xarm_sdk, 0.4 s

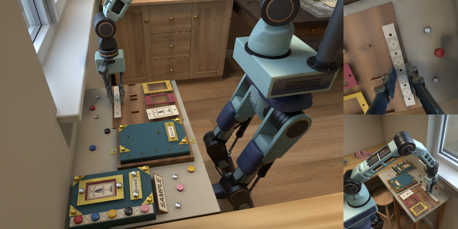R 549 -109 30, 0 0 -100, 100 -3 0, 23. Base. Camera 509 729 632, -16 -75 -65, -98 21 0
arm.set_servo_cartesian([549.5, -108.9, 29.9, -179.9, 0.0, 88.1])
arm.set_gripper_position(144)
base.move(0.0, 0.0, 0.0)

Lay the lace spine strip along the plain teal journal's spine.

arm.set_servo_cartesian([547.5, -104.4, 62.2, -180.0, 0.0, 88.1])
arm.set_gripper_position(115)
